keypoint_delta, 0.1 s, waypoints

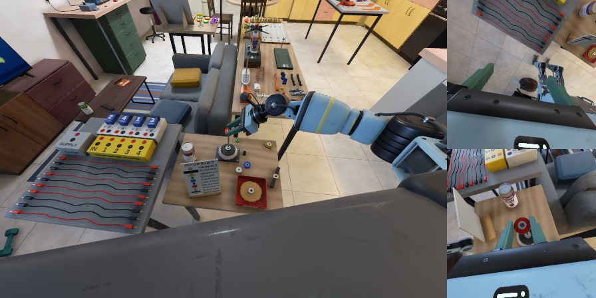R 26 459 419, -73 67 9, 13 0 99, 33. L -458 142 64, 0 100 0, 99 0 16, 110. Base. Head -9 55. Camera 652, 0 82 57, 100 0 0

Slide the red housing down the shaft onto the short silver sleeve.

R500530502502500509498500483 L500501500500499500500500500 B500500500 E501500
